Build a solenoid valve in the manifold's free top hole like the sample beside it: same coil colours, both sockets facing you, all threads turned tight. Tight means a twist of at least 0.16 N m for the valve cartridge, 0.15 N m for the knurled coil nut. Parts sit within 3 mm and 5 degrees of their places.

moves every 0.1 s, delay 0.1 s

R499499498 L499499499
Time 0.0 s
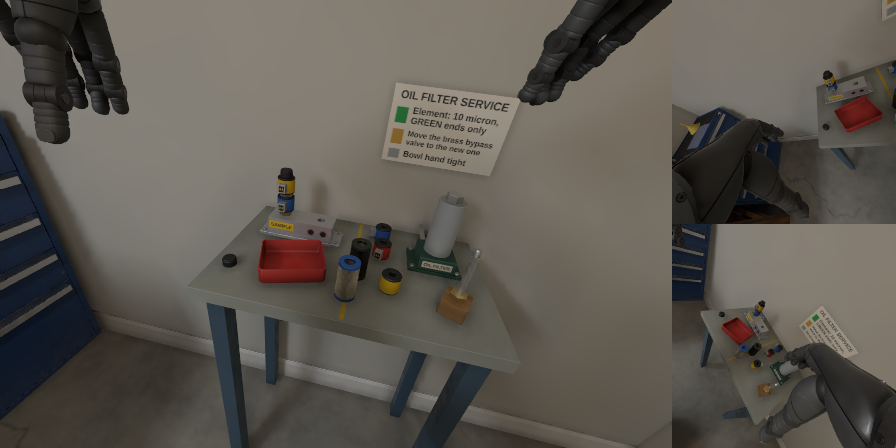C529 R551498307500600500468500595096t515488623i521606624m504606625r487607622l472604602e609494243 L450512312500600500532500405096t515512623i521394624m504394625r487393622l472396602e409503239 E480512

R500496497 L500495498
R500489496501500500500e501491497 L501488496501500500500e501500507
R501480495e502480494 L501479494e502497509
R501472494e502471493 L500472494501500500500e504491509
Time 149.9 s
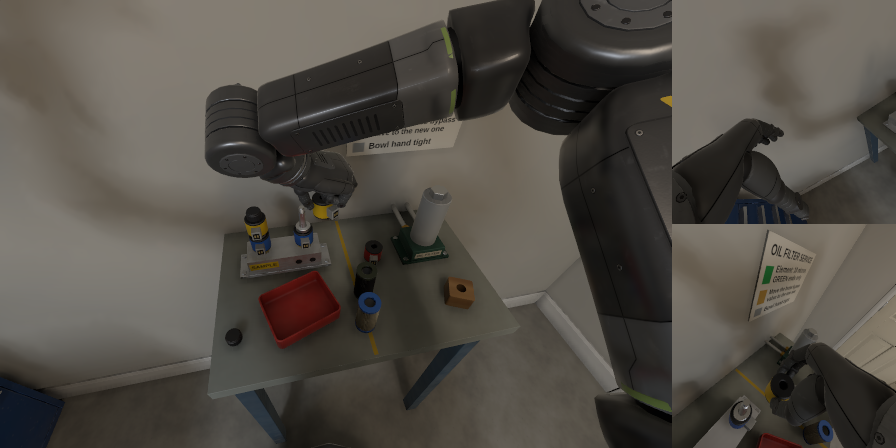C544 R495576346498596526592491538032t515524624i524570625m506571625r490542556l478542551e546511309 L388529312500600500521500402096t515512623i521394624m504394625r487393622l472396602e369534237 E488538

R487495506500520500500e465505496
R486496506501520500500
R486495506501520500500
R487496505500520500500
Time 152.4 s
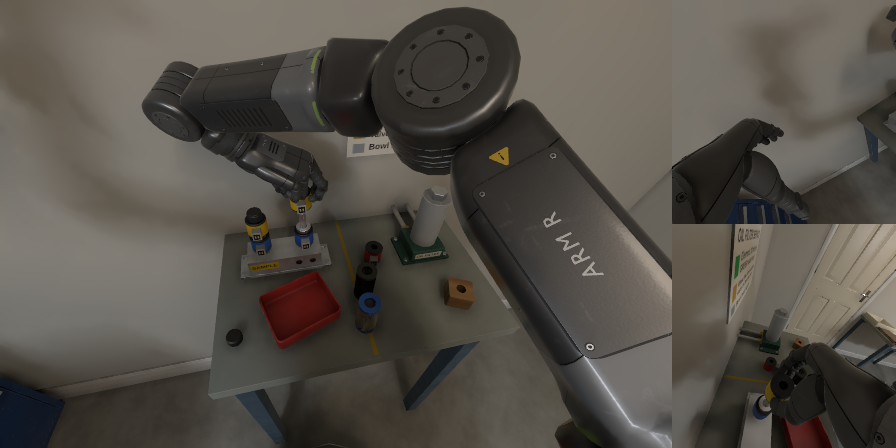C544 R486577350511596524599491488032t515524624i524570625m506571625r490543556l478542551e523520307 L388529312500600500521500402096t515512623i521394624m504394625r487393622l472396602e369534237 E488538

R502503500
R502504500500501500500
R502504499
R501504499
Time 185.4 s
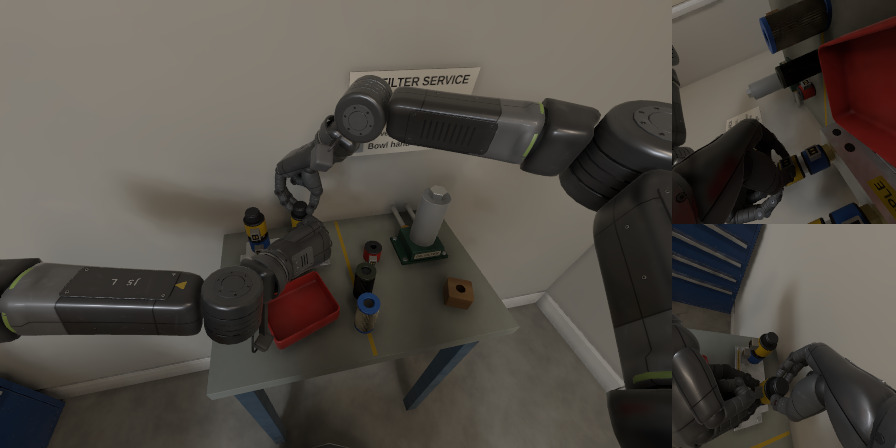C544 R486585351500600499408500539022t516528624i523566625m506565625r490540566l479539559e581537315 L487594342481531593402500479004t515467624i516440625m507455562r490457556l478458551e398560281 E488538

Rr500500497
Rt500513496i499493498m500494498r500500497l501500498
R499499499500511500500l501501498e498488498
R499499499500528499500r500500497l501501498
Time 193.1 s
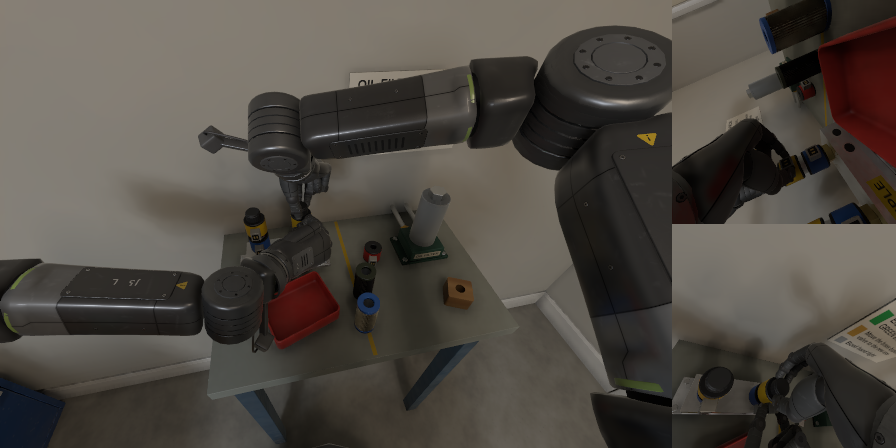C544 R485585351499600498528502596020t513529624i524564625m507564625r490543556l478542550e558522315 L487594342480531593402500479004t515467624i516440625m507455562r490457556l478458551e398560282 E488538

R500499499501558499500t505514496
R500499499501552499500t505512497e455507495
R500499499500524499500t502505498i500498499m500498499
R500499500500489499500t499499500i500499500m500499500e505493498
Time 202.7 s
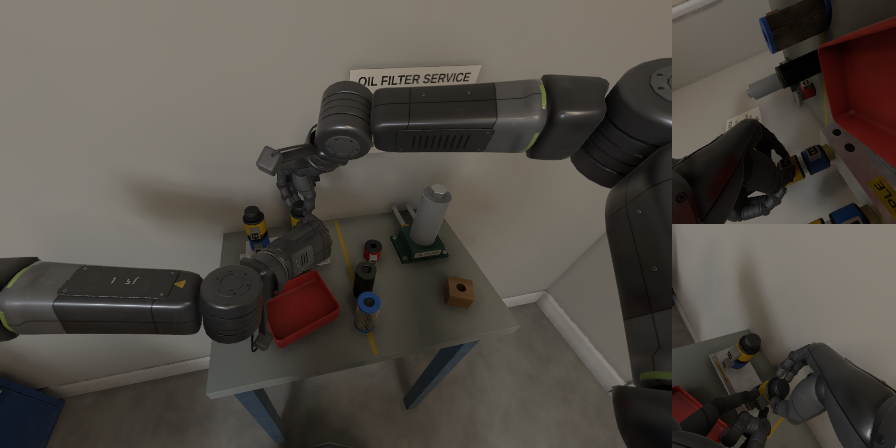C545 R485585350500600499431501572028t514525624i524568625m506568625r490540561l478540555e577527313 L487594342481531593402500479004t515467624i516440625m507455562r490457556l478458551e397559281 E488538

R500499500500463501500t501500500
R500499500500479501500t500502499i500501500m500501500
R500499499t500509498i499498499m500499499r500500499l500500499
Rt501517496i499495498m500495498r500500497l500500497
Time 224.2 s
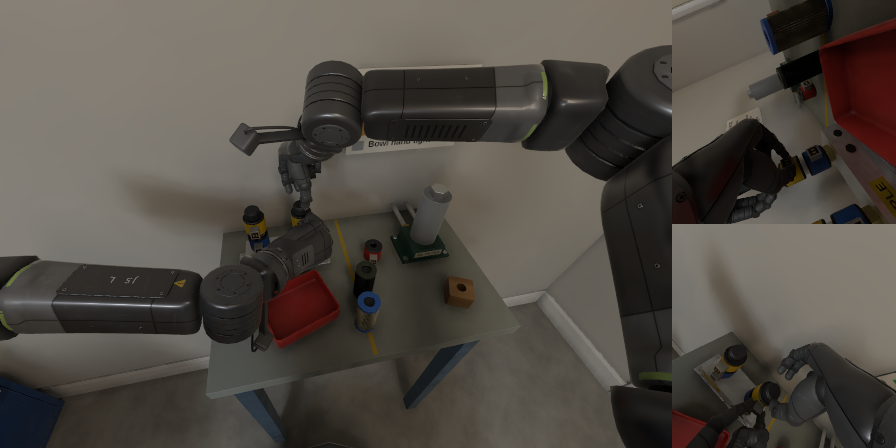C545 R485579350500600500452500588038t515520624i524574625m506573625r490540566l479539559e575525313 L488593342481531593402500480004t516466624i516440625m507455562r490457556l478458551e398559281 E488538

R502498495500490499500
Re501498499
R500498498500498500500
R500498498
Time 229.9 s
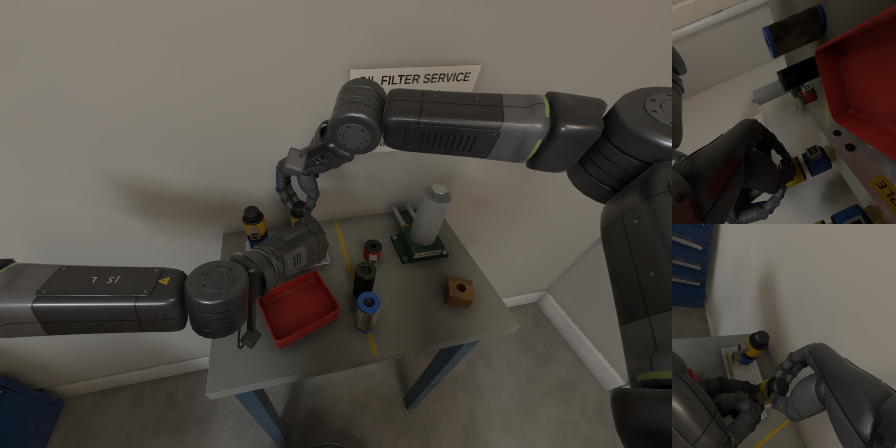C545 R485585350500600500420500560019t518529624i524564625m506563625r490543556l478542551e581533314 L487593341489532594401500488004t515466624i515439626m507455562r490457556l478458551e394558278 E488538

R499498498500488500500
R499498498500490500500t495521493
R499498498500492500500
R498498497500494500500
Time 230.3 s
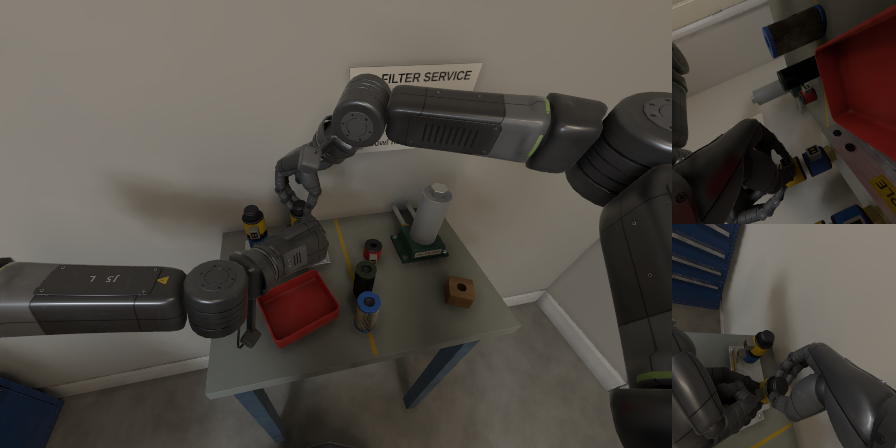C545 R486585350500600500413500549018t520530624i524564625m506562625r490543556l478542551e581535314 L487593341489532594401500488003t516466624i515439626m507455562r490457556l478458551e394558278 E488538

R498498497500495500500
R498498497500495500500t493521493
R499499498500501500500
hold
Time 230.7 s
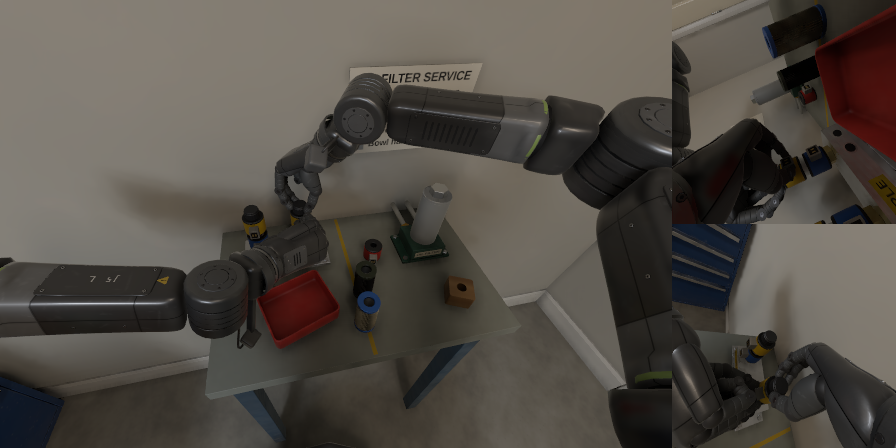C545 R486585350500600500410500543018t519530624i524564625m506562625r490543556l478542551e581536314 L487593341489532594401500488003t516466624i515439626m507455562r490457556l478458551e394558278 E488538

Rt492521493
hold
hold
R499499498500502500500t495512496i499494498m500496498
R499498498500505500500t500501500i500499500m500499500
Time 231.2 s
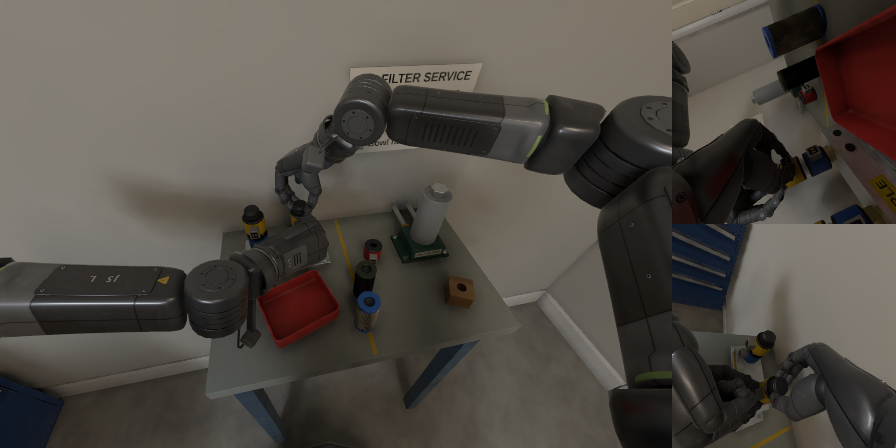C545 R486585350500600500411500546019t518530624i524564625m506562625r490543556l478542551e581535314 L487593341489532594401500488003t516465624i515439626m507455562r490457556l478458551e394558278 E488538

R499498498500506500500t501499500i500501500m500501500
R498498497500504500500t501499500i500502500m500502500
R498499497500502500500t500499500i500502500m500503500
Rt500498500i500503500m500503500
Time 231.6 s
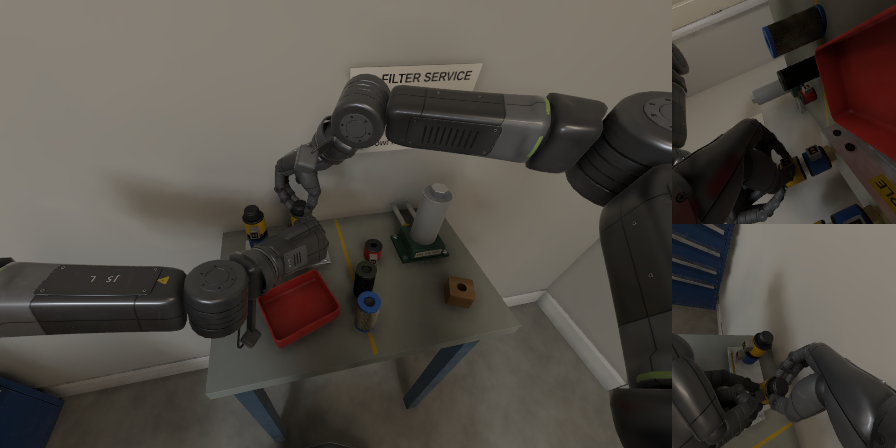C545 R485585350500600500415500552023t519527625i525566625m506564625r490543556l478542551e581534314 L487593341489532594401500488003t516466624i515439626m507455562r490457556l478458551e394558278 E488538

Rt500497500m500503500
hold
Rt499498500m500503500r500499502l500499501
Rt498499500i499501500r500500504l501497503
Rr500499505l500499504
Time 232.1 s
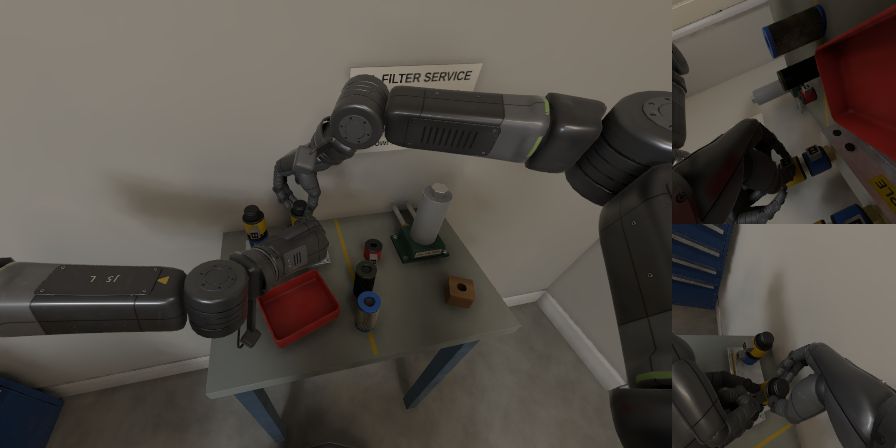C545 R485585349500600500415500553029t518524625i525569625m506568625r490543556l478542551e581534314 L487593341489532594401500488003t515466624i515439626m507455562r490457556l478458551e394558278 E488538

Rt498500500m501501500r500497505l500499503
R501499499500501500500r500497504l500499506
Rt499506500i500496500m500495500r500499505l501499505
Rt499506500m500495500
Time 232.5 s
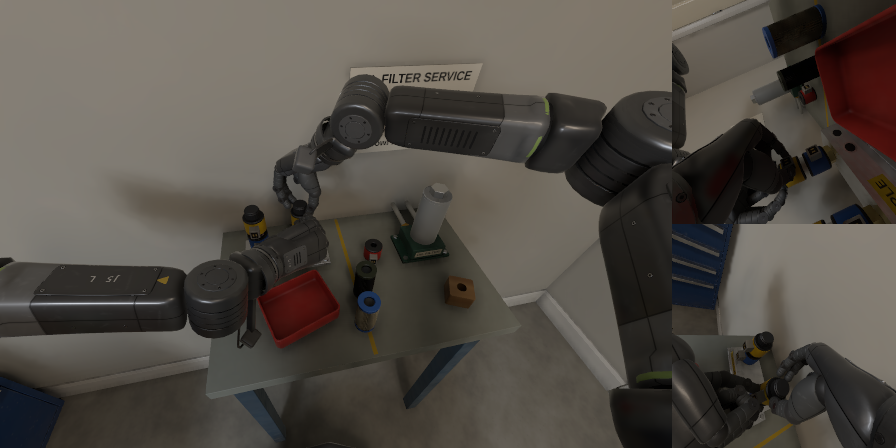C545 R485585350500600500415500553031t516524625i524569625m506570625r490540563l478539557e581534314 L487593341489532594401500488003t515466624i515439626m507455562r490457556l478458551e394558278 E488538

R500498499i500496500m500495500
Rt499500500i500496500m500495500
Ri500496500m500500499
Rt500507499i500498500m500497499
Rt502521494i499493498m500492497r500500498l500500498
Rt503531488i498488495m499486494r500500497
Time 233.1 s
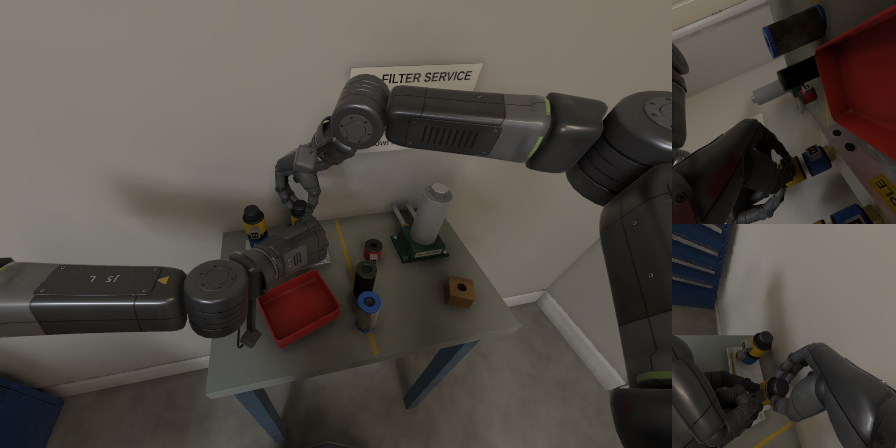C545 R485585350500600500415500553023t515527625i524564626m506565625r490541566l479539559e581534314 L487593341489532594401500488003t515466624i515439626m507455562r490457556l478458551e394558278 E488538

R500499499501501500500t502525491i498490496m499489495l501500497 L500499499
R499498499501503500500t502525491i498488496m499488495r500500497
R499498499500505500500t502526490m500487495r500500497l501501497 Lt498489497i503517494
R499498499500507500500t503524492m500488496
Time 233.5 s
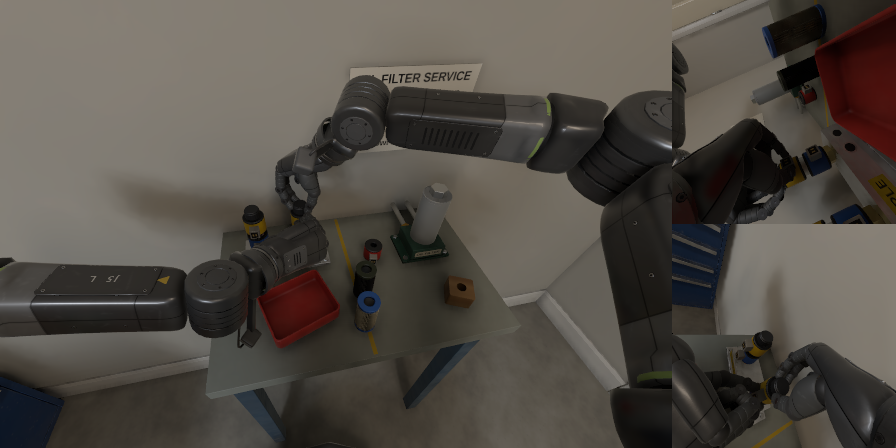C545 R486585350500600500416500555019t515530624i524564625m506564625r490540563l479539557e581534314 L487593341489532594401500488004t515466624i515439626m507455562r490457556l478458551e394558278 E488538

R500498499500507500500t504528489i498487496m500487495r500500497l500500498
R500498499500508500500t504531487i497486495m500485493l500500498
R500498500500508500500t505534485i497484494m499483492r500500497l500500498
R499498500500508500500l500501498
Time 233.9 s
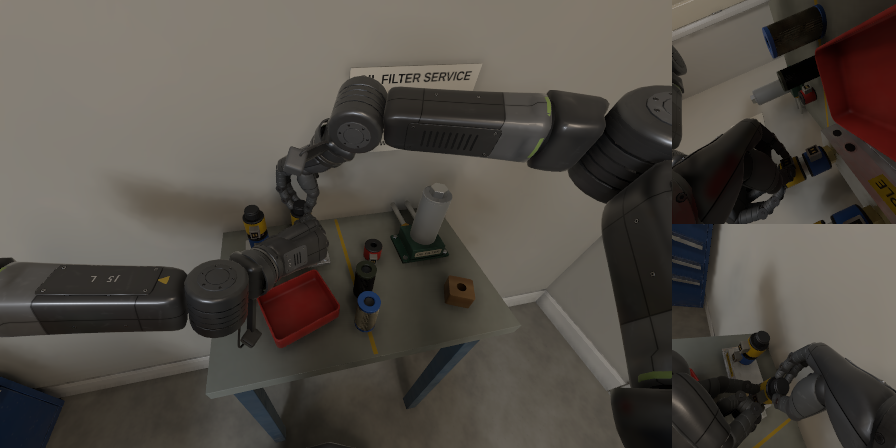C545 R486585350500600500422500562018t514530624i524563625m506564625r491540559l479540554e581533314 L487593341489532594401500488004t515466624i516439626m507455562r490457556l478458551e394558278 E488538

R500498500500508500500t507534485r499501498e497492499
R500498500501508500500l500501499 Lt499487496
R500498500501508500500
R500498500500508500500r500501499l500501499
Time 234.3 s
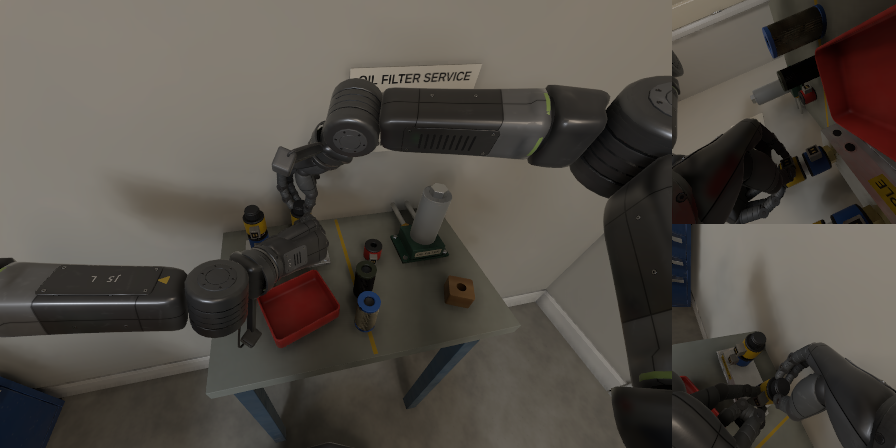C545 R485585350500600500428500570018t512530624i524563625m505564625r490541557l479541552e580531314 L487593342489532594401500488004t515467625i516440626m507455562r490457556l478458551e394558279 E488538

R500498501500507500500
R500498501500505500500t510534485r500502499
R501498500500504500500
R501498500500504500500
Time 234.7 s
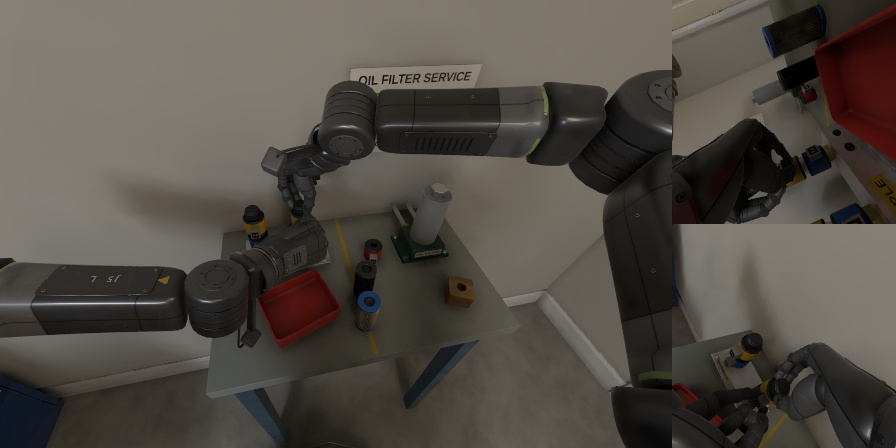C545 R485585350500600500435500576018t511530624i524562625m505564625r490542556l478542551e579530314 L487593342489532594401500488004t515467625i516440625m507455562r490457556l478458551e394558279 E488538

hold
R501498500501503500500t512534485
R501498500501503500500
R501498500500503500500
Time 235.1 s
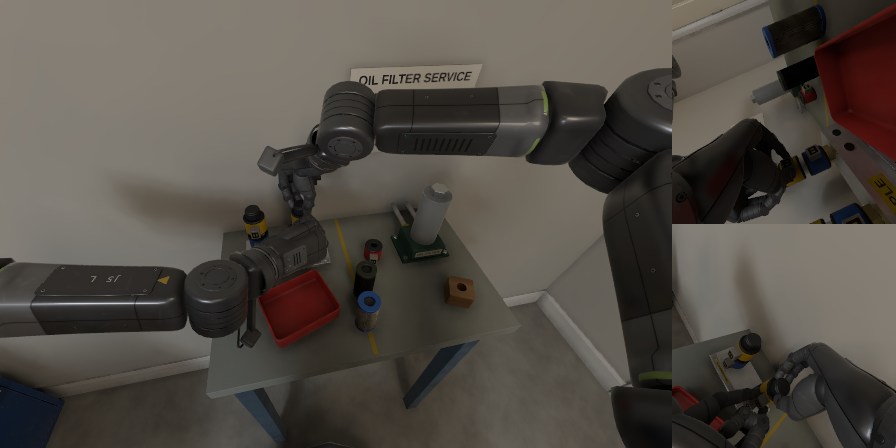C545 R485585350500600500437500578018t512530624i524562625m505564625r490543556l478542551e578529314 L487593341489532594401500488004t515467625i516441625m507455562r490457556l478458551e394558279 E488538

R500498500500503500500
R500498500500504500500 Li502513495
hold
R501498500500503500500
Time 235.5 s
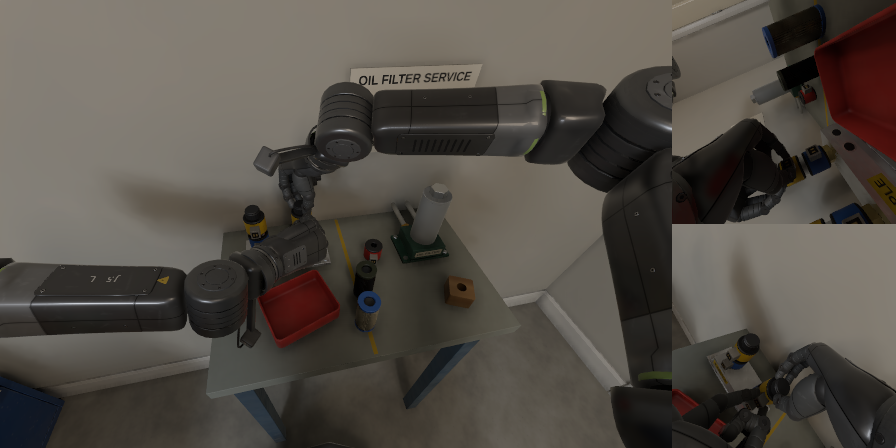C545 R485585350500600500440500580018t512530624i524562625m505564625r490543556l478542551e578529314 L487593341489532594401500488005t515468625i516442625m507455562r490457556l478458551e394558279 E488538

R501498500500503500500
R500498500501504500500t512534484i497484494
hold
R501498500500503500500 Lt501484495
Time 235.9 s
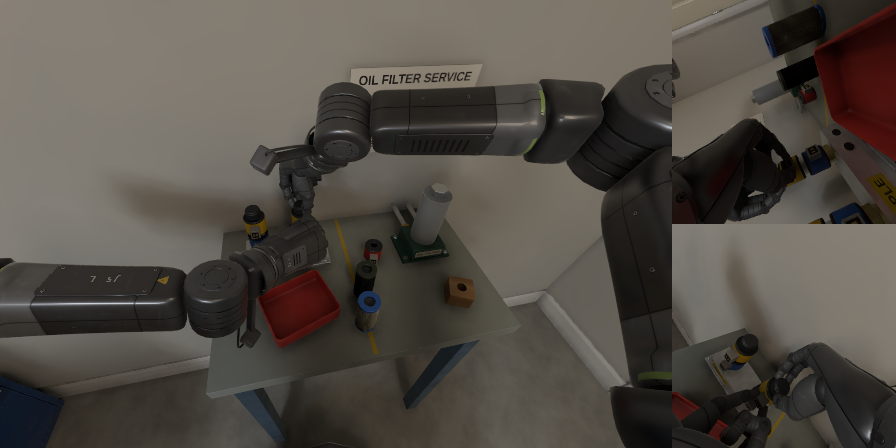C545 R486585350500600500443500582018t512530624i524562625m505564625r490543556l478542551e577529314 L487593341489532594401500488005t515469625i516442625m507455562r490457556l478458551e394558279 E488538

R501498500500503500500
R500498500500504500500
R500498500500505500500
R500498500500506500500
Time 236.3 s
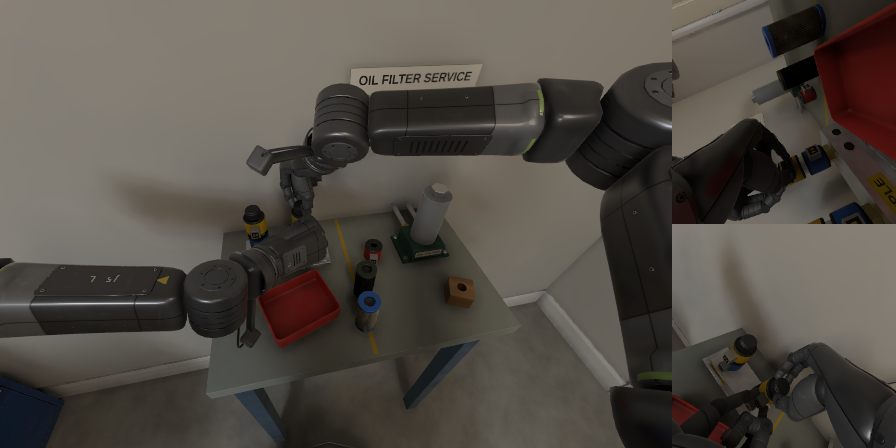C545 R486585350500600500446500584018t513530624i524563625m505563625r490543556l478542551e577528314 L487593342489532594401500488005t515469625i516442625m507455562r490457556l478458551e394558279 E488538

R501498500500507500500t513535485
R501498500500508500500 Li502511497
R501498500500508500500
R501499499500497500500 L501499499
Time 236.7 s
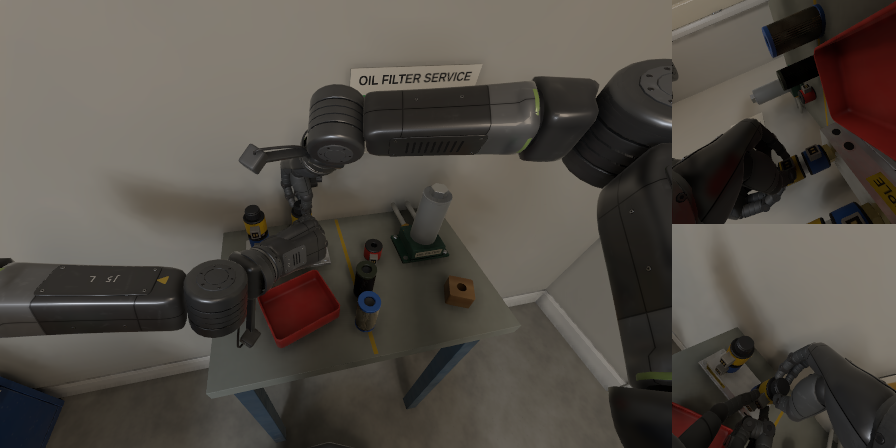C545 R486585350500600500454500589018t513530624i524562625m505563625r490543556l478542551e575527314 L487593342489532594401500488005t515470625i516443625m507455562r490457556l478458551e394558278 E488538

hold
hold
hold
R500499499
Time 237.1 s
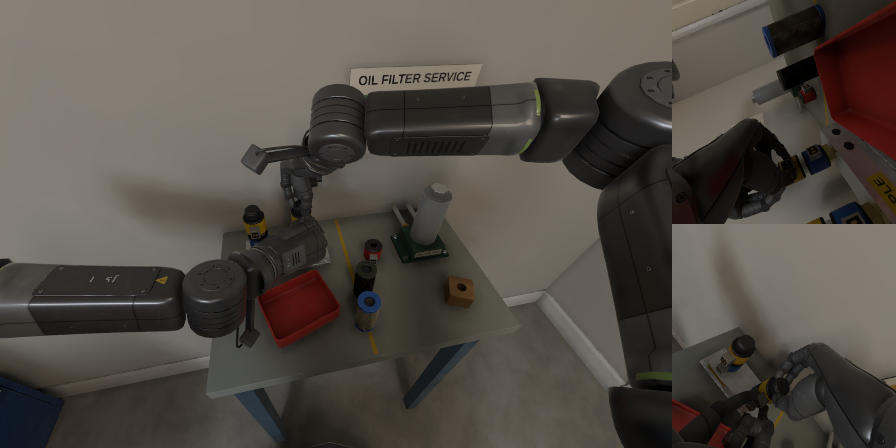C545 R486585350500600500450500586018t514530624i524563625m505563625r490543556l478542551e576528314 L487593341489532594401500488005t515470625i517443625m507455562r490457556l478458551e394558278 E488538

Rt513534484i496483493 Lt502474491i502516493m500500501
L502499499500499500500t503471488i503520490
L502499500500498500500t503470488
L503499499500496500500t503471488i503520491
L504500499500494500500t502472489
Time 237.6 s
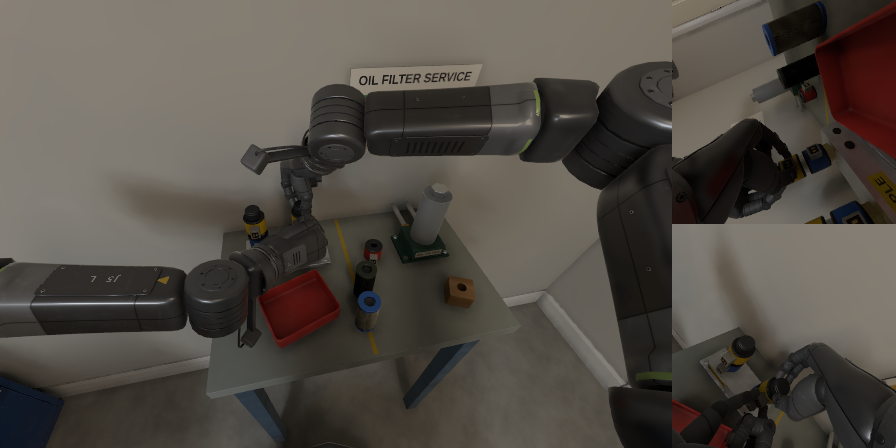C545 R486585350500600500450500586018t514530624i523563625m505563625r490543556l478542551e576528314 L487593342487531594401501486005t517469625i520444625m507455563r490457556l478458551e395558279 E488538

L505501499500492500500
L506500499500492501500
L506500499499493501500
L505500499499495500500i501517492m500500499
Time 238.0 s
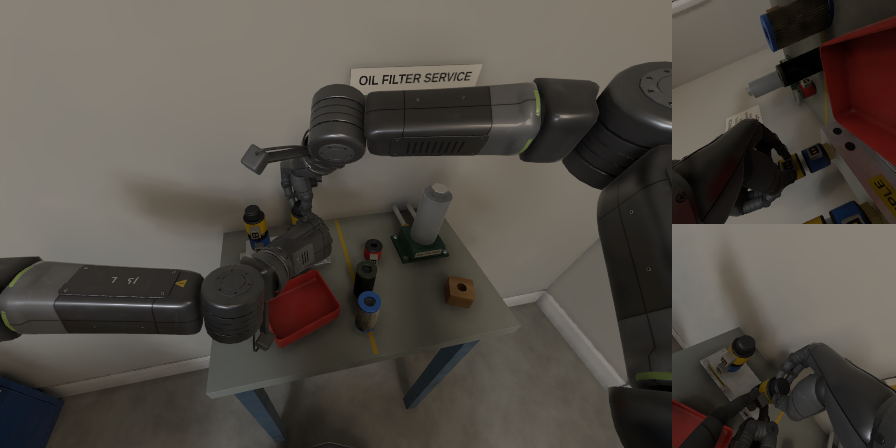C545 R486585350500600500450500586018t514530624i523563625m505563625r490543556l478542551e576528314 L487593342478531592403500477006t516471625i519445624m507455563r490457556l478458551e398560282 E488538

L504500499500497500500
hold
Lt504469488i501515493
hold
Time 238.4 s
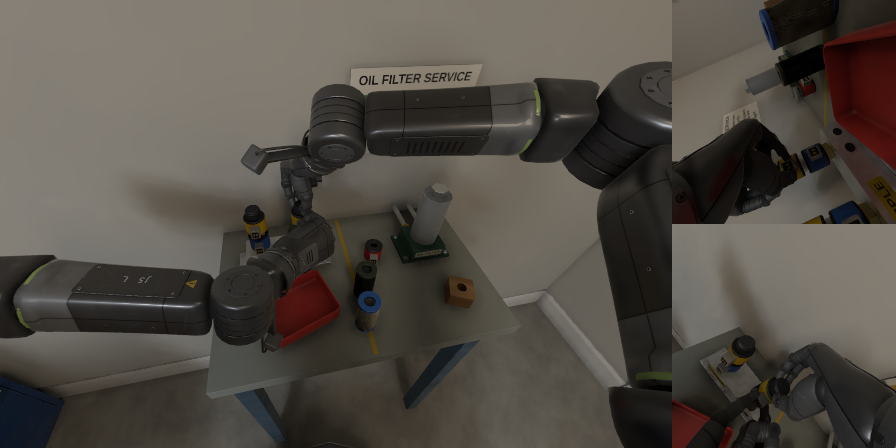C545 R486585350500600500449500586018t514530624i523563625m505563625r490543556l478542551e576528314 L488593342474532591404500473006t515471625i517446624m507455562r490457556l478458551e401560283 E488538

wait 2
R501499499500499500500
R501499499500496500500
R501499500500494500500 Lt506469488i503514494
R500499499500493500500
